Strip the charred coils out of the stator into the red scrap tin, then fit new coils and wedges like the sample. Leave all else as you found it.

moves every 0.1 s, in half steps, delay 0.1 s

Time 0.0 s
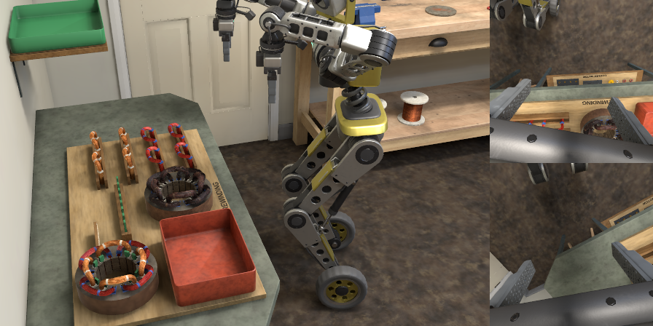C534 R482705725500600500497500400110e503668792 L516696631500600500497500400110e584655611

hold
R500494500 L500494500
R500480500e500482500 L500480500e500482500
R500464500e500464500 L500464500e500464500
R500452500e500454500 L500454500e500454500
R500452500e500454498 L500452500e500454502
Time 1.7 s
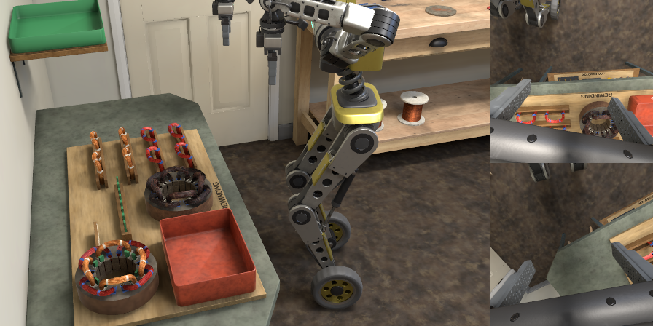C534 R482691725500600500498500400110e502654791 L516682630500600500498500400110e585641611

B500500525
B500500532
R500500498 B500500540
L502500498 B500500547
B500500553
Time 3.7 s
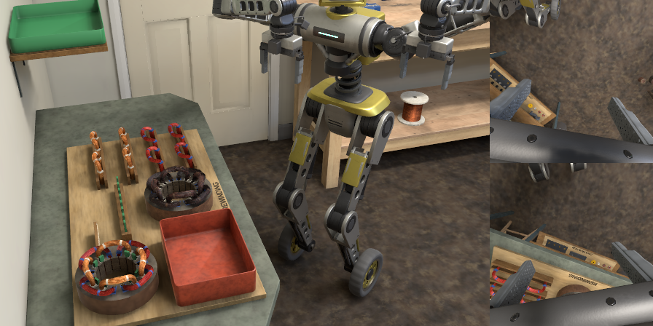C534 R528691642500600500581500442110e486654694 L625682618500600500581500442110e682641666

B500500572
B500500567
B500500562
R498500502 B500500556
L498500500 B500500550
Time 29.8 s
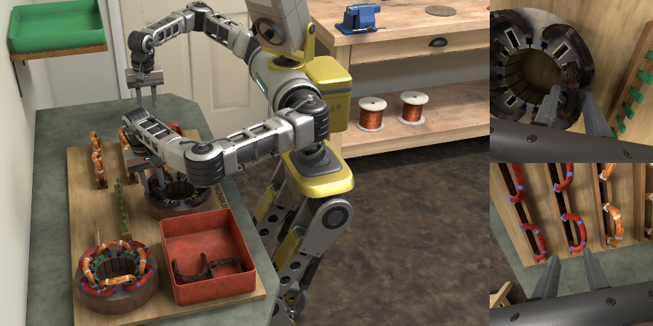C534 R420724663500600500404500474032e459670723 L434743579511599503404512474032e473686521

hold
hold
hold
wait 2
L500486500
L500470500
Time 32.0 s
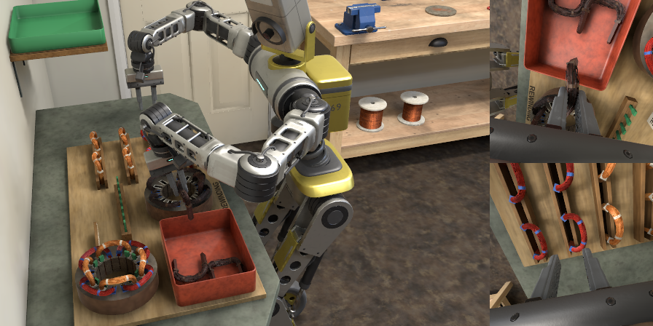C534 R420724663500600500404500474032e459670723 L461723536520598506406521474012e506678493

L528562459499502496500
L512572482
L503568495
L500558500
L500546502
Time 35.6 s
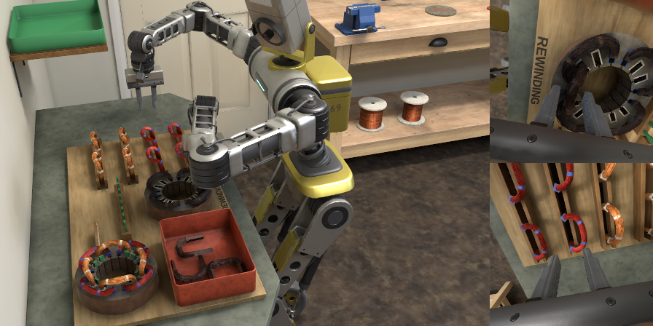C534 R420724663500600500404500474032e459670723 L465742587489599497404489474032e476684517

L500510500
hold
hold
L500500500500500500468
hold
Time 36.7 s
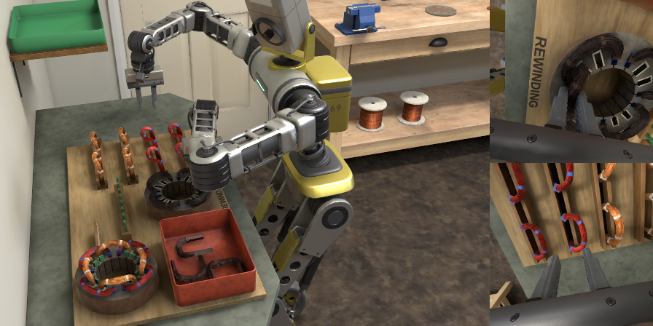C534 R419724663500600500404500474032e459670723 L465742587489599497404489474012e476685517

L500462500
L500462500
L500462500
L500460498
L503450486
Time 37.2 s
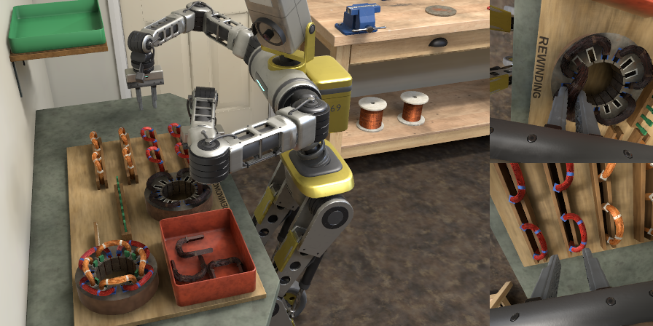C534 R420724663500600500404500474032e459670723 L465731587489599497404489474012e476679517

L505442468500500502500
L511456433499500504500
L519476398499500506500
L523492380499500506500
L523498376496500507500e638508412
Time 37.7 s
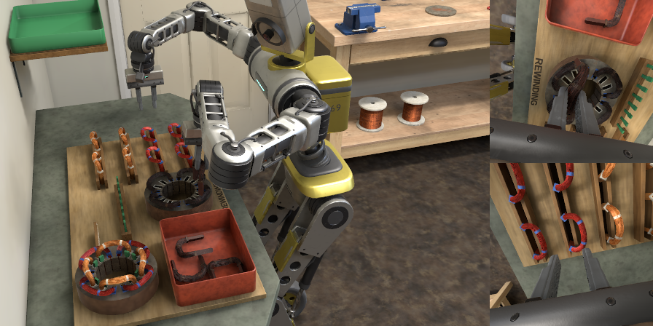C534 R420724663500600500404500474032e459670723 L468722567485599497405485474012e495676499

L521500376496500507500e651510429
L521504380496500507500e655512448
L519528396
L516552420499500504500
L508566455
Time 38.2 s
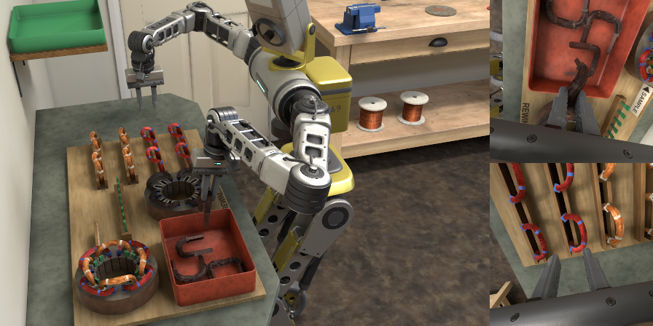C534 R420724663500600500404500474032e459671723 L473728538480598495406479475012e532680487

L503568484
L500562500
L500550502
L500528502
hold
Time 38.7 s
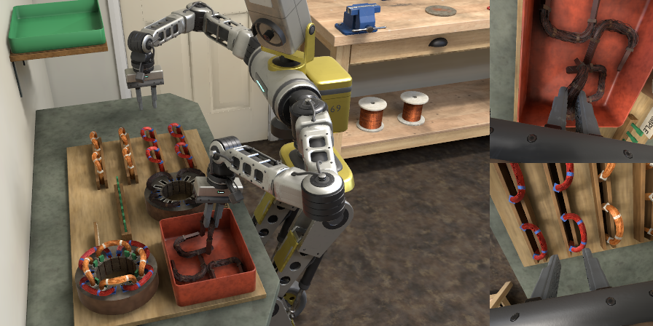C534 R419724663500600500404500474032e459671723 L474742536479598495406479475012e535684487

hold
hold
hold
L500500500500500500520
hold
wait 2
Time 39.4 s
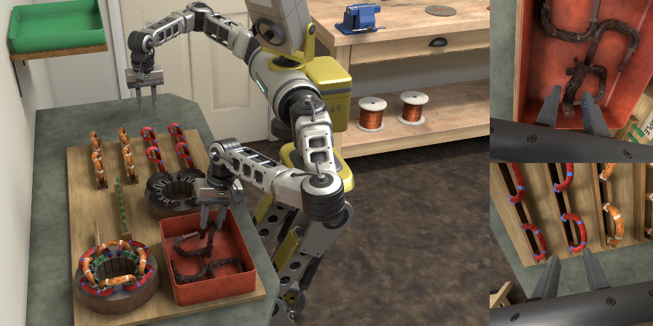C534 R420724663500600500404500474032e459671723 L474742536479598495406479475032e535684487

L500496500
L500478500
L499460504500498500500
L494456527498490500500
L487466557498480500500
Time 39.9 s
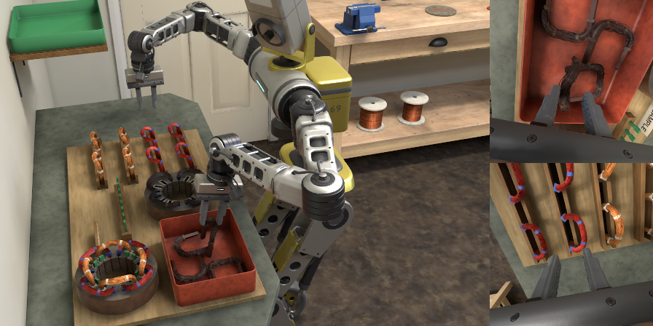C534 R420724663500600500404500474032e459671723 L473736538480598494406479472032e532683487

L481480584500472498500e370494522
L477494602502466498500e347494542
L478500610500462498500
L477500612500460498500
L477500612502462498500
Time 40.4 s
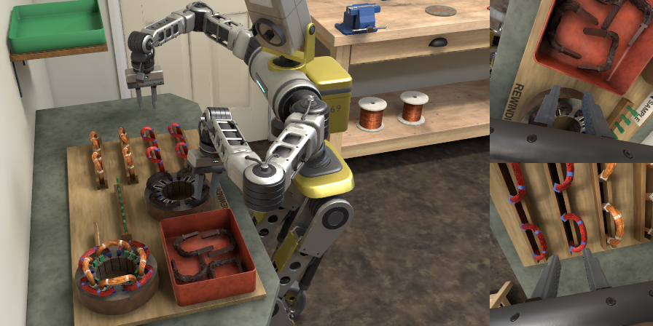C534 R419724663500600500404500474032e459671723 L467733564484598488419480444032e493682501

L479502612504462499500
Re500498500 L479500612502462498500e404478610
L477500612502462498500e420472609
L479504604502466498500e440488605
L484512591504470499500
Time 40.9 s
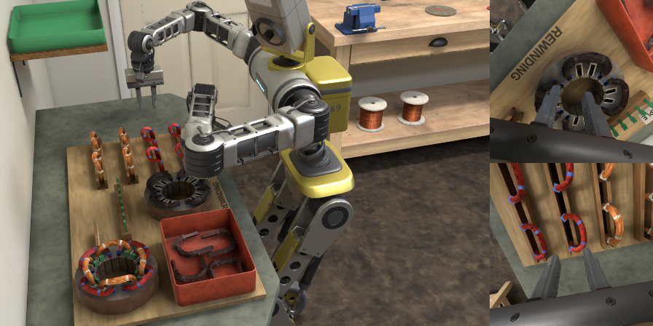C534 R420724663500600500404500474032e459670723 L462733594490598485443482420032e468679530

L489524561502480500500
L493532529502490500500
L498524510
hold
hold
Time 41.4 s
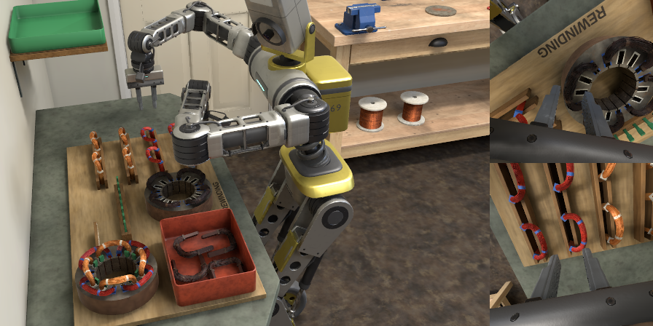C534 R420724663500600500404500474032e459670723 L460739602492599485451483415032e465683538

hold
L499516496
L499532496
L497536495
L497530495
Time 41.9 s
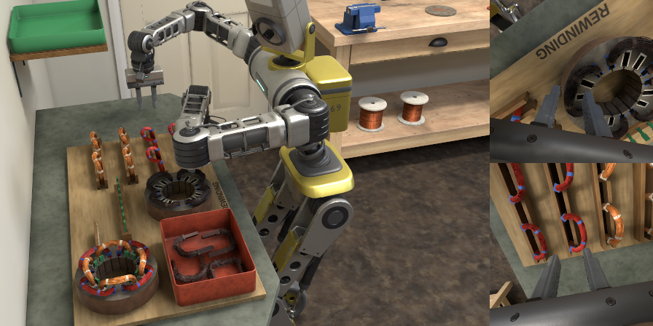C534 R419724663500600500404500474032e459670723 L460744602492599485451483415032e465686538

L499520496
hold
L500502500
L500502500500500500468
hold
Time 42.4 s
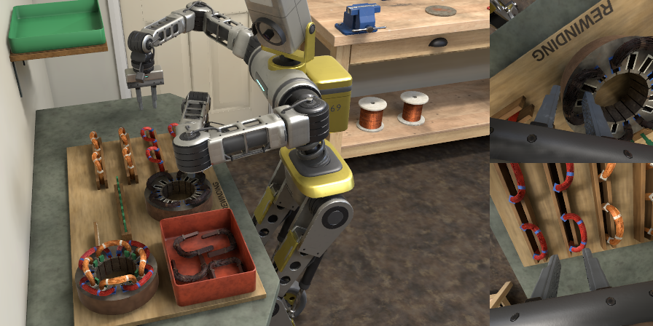C534 R420724663500600500404500474032e459670723 L460747601492599485451483415023e466687537

hold
hold
hold
hold
L500486500
L500472500
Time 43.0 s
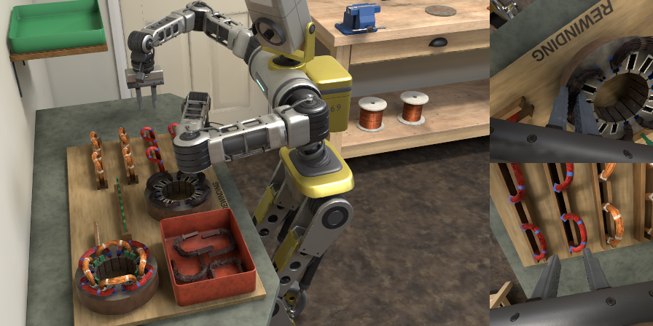C534 R419724663500600500404500474032e459670723 L460745601492599485451483415011e466687537

L500464500
L500462500
L500464500
L500464500
Re500502500 L501456494e501470494
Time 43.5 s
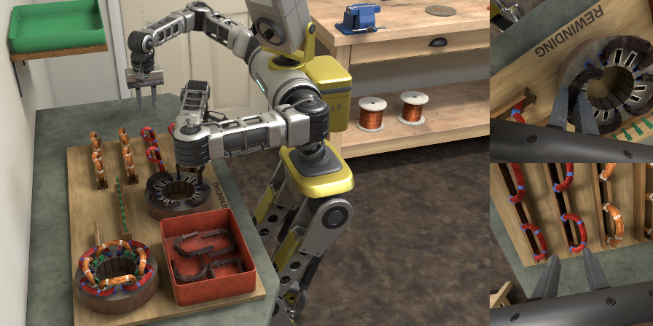C534 R419724663500600500404500474032e459670723 L460735601492599486451483415011e466682537

L504452480e509452479
L512460447e525446450
L519476414
L524488393
L525496387
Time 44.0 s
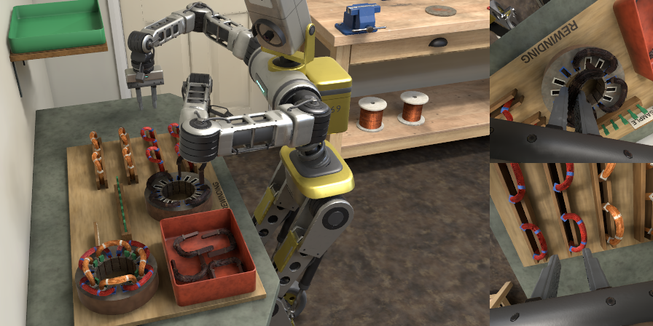C534 R419724663500600500404500474032e459671723 L463728584491599486451484415011e474673520

L525500387
L526502385
L526500385e615504409
L526500385
L525504387
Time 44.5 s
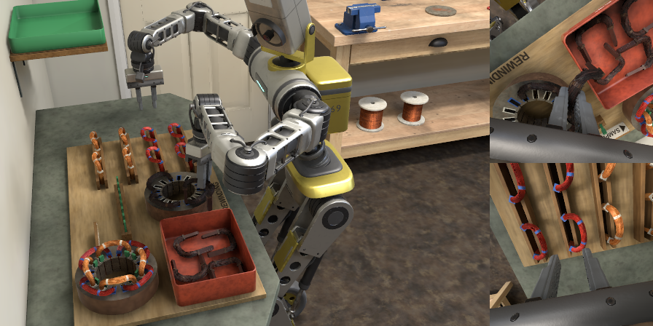C534 R420724663500600500404500474032e459670723 L471728551492599486450484415011e503675495

L526514393
L520538420
L511560451
L503562478
L499548494
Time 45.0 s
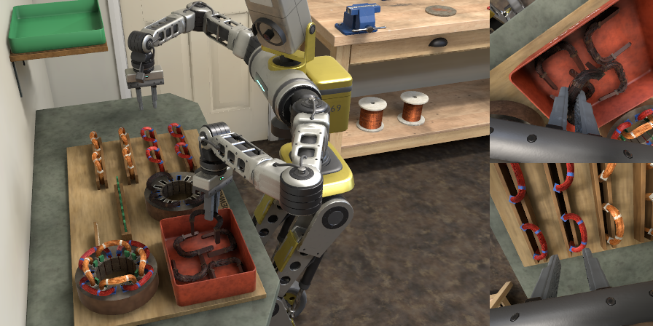C534 R419724663500600500404500474032e459670723 L474740535492599485450483415011e525681488

L500526500
hold
hold
hold
L500500500500500500521
hold
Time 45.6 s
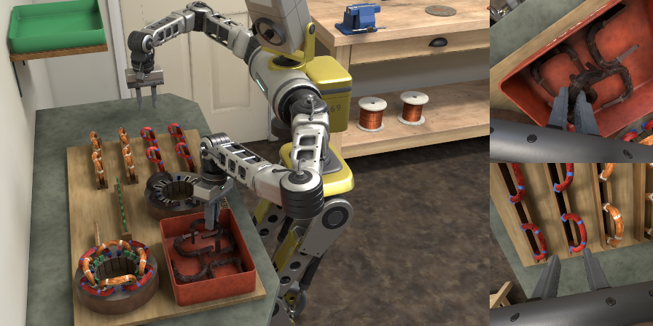C534 R420724663500600500404500474032e459670723 L474742535492599485451483415026e524683488

hold
hold
L500488500
L500466500
L487456512502500498500
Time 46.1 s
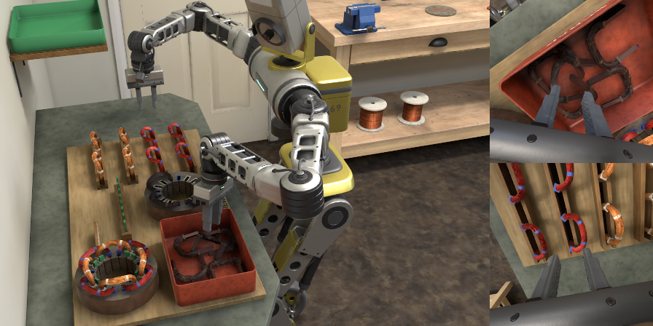C534 R419724663500600500404500474032e459670723 L474740535492599485451483415032e525682488

L462460531509500496500
L434474547514500491500
L417490561519500488500
L409498570521500488500
L406500573523500489500
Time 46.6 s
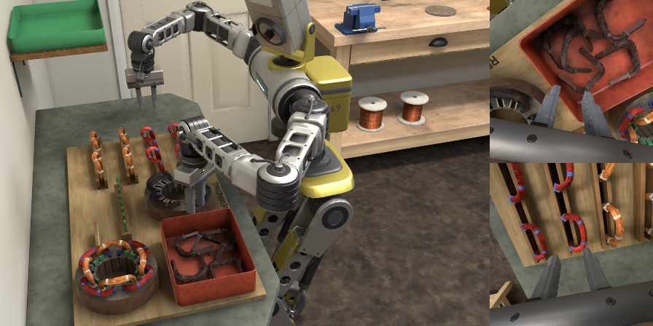C534 R419724663500600500404500474032e459670723 L457733549500600499450499413032e504681494

L409502570523500489500
L416508563521500490500e425510551
L436520549516500493500e446508541
L463534527509500496500e470518526
L486532509e490518510
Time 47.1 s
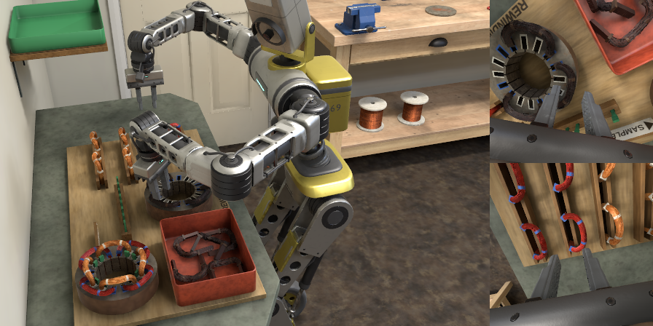C534 R419724663500600500404500474032e459670723 L438737563509599515451517415032e486684506

L496516501
hold
hold
L502516502
L503530505
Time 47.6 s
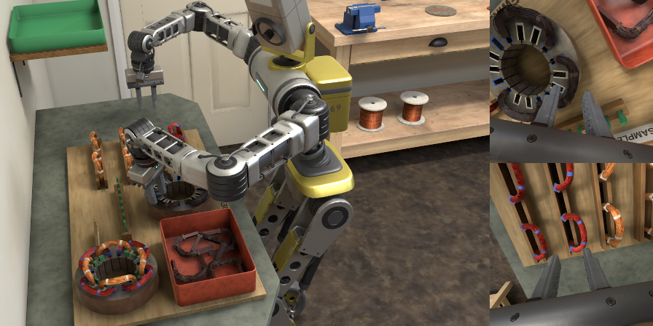C534 R420724663500600500404500474032e459670723 L438739563509598515451517415032e486686506

L505536505
L503532505
L502520502
L502510502
hold
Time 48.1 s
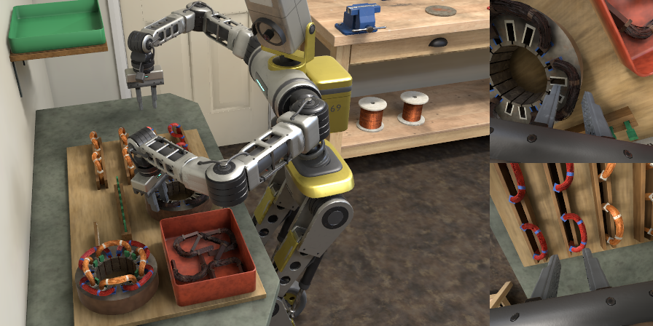C534 R419724663500600500404500474032e459670723 L438746565509598515451517415032e486689507

hold
L498500500500500500468
hold
hold
hold
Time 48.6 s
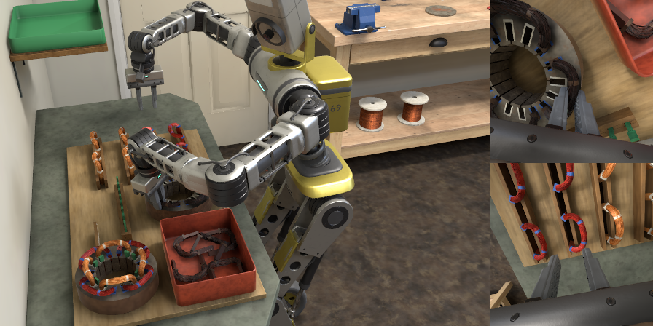C534 R420724663500600500404500474032e459670723 L438747565509598515451517415011e486689507

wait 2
L500486498
L500470498
L500462500
L500464500
L500464500
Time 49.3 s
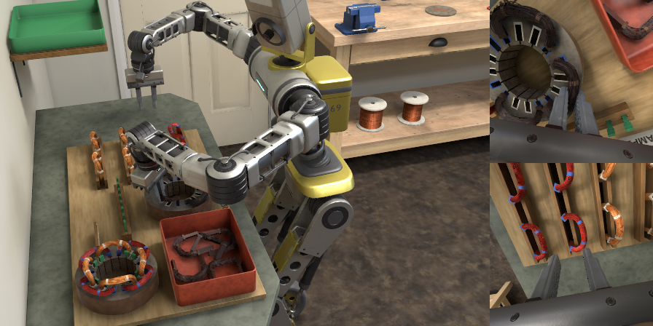C534 R420724663500600500404500474032e459670723 L438740565509598515451517415011e486686507

L502462498
L504456493
L508452481e511470486
L525462452
L542476421
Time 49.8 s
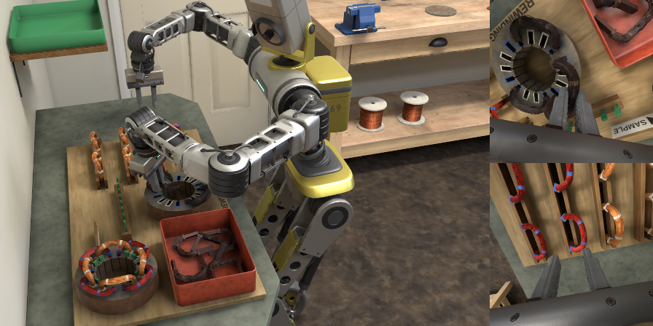C534 R419724663500600500404500474032e459670723 L442728557508599515451517415011e490680503

L550490403
L554498397
L554500395
L552498395
L554500395
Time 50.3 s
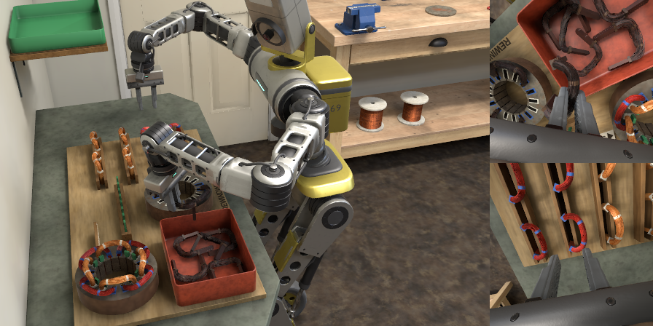C534 R420724663500600500404500474032e459670723 L455727532508598515451517415011e514681490

L554502395
L554504395
L551512401
L537538426
L522562458
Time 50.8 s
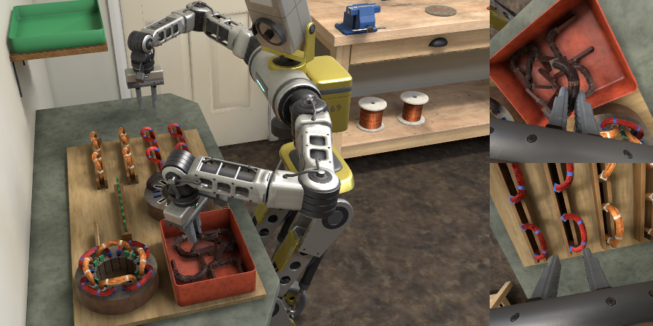C534 R420724663500600500404500474032e459670723 L468733505509598515451518415011e534682487

L508564481
L501548494
L500526500
hold
hold
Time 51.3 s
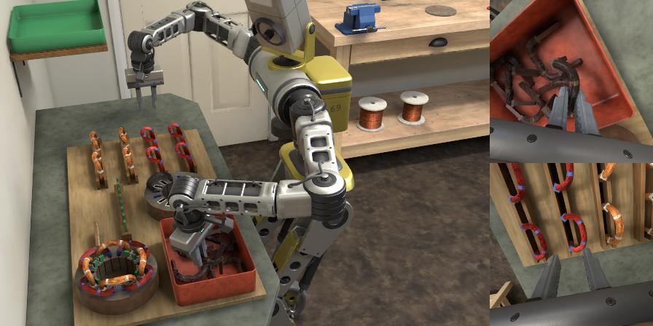C534 R420724663500600500404500474032e459670723 L469742504509599515451517415011e536684487

hold
L500500500500500500521
hold
hold
hold
L500488500
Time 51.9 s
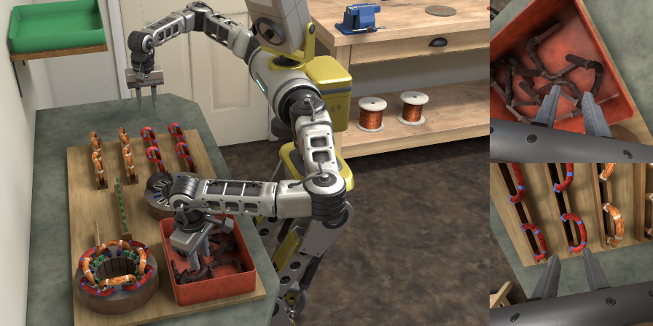C534 R420724663500600500404500474032e459670723 L469742504509599515451517415032e536684487

L500464500
Re500502500 L492454517500508500500e488486499
L479460549500522500500
L466474579500538500500
L458488597500548500500
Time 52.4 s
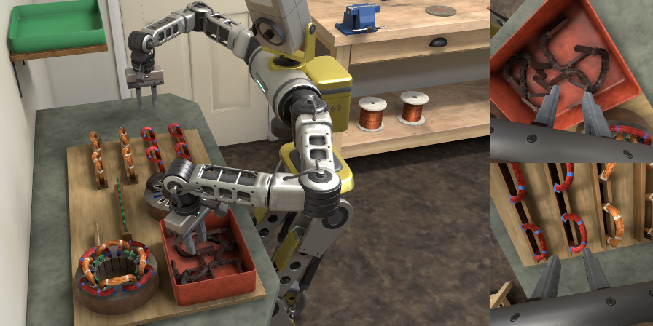C534 R420724663500600500404500474032e459671723 L464733516511599513435517426032e529682487

L454498607500554500500
L453502610500554500500
L453500610500554500500e396500534
L451500608502554500500e393496546
L451500608502556500500
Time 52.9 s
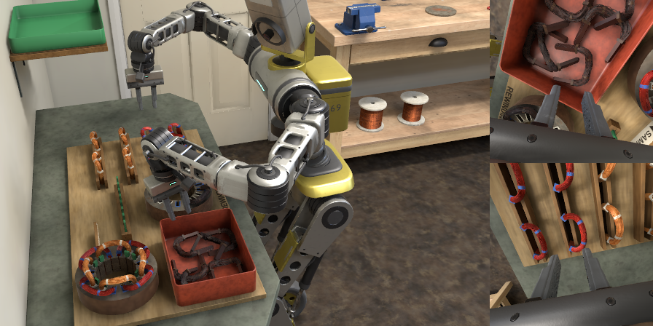C534 R420724663500600500404500474032e459670723 L451733545517598506407517468032e501682495

L451500608500554500500
L451498608500554500500
L451500608500554500500
L451500608502554500500e418492592
L451500608502554502500
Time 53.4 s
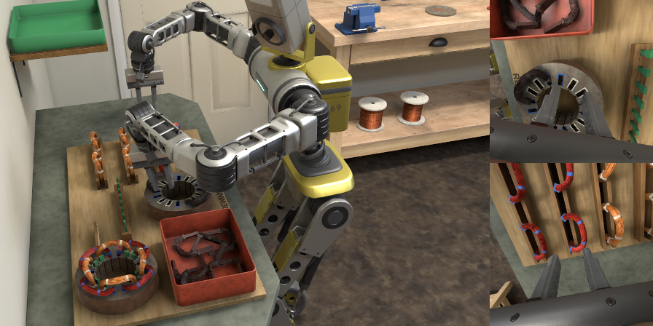C534 R419724663500600500404500474032e459671723 L438733574518598497403518517032e476682517

L452502606502552502500
L455506601500550500500
L467518577500538500500
L480534543502522502500
L491534514502510502500
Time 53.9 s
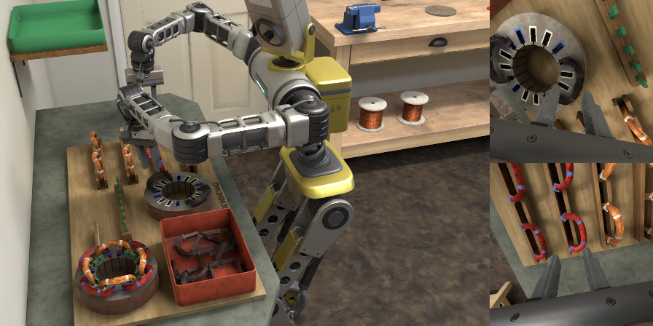C534 R419724663500600500404500474032e459671723 L430736594515598491414518548032e464683540

L497518503
hold
hold
hold
L503516497
L505530495
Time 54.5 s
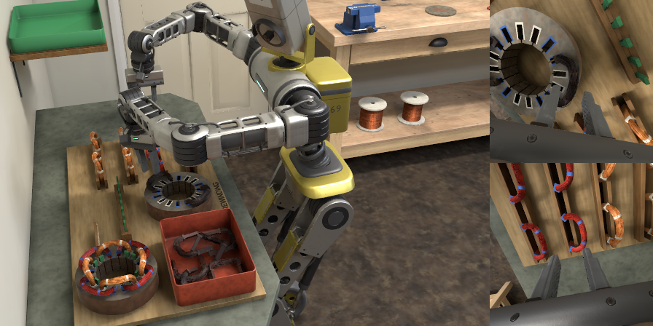C534 R420724663500600500404500474032e459671723 L430740594515599492415517550032e464685541

L505536495
L503530497
L502520498e500502500
L502510498
hold
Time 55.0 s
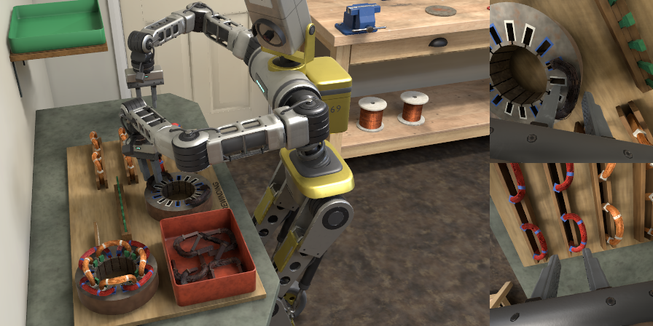C534 R419724663500600500404500474032e459671723 L431746593515599491415517550032e465688540

hold
L500500500500500500468
hold
hold
hold
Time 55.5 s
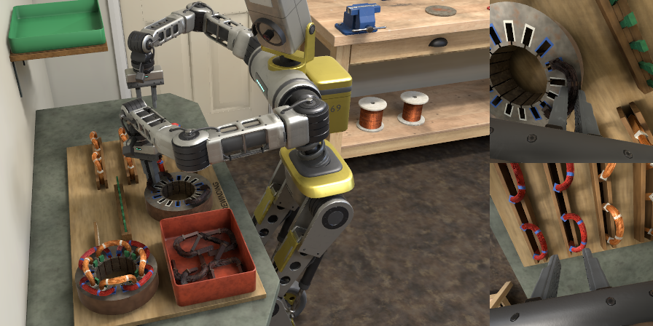C534 R420724663500600500404500474032e459671723 L431746593515599491415517549011e465688540

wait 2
L500486500
L500472500
L500464500
L500464500
L500464500
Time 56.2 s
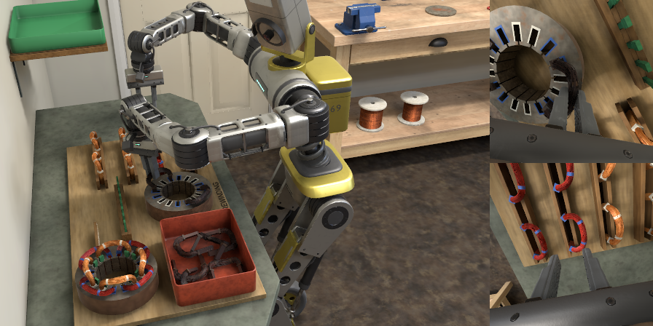C534 R420724663500600500404500474032e459671723 L431741593515599492415517550011e465685539

L500464500
L503458495
L507452485
L523460454
L537474424e534474421
